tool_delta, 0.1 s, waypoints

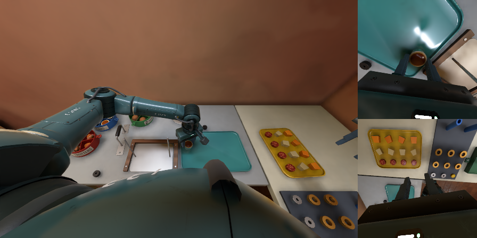R 517 326 169, 0 100 0, 30 0 -95, 37. L 45 525 301, 0 100 0, -91 0 -42, 42. Base. Head 16 49. Camera 562, 0 75 66, 100 0 0

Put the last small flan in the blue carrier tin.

R500500500 L496509430500500500499 B500500500 E496499
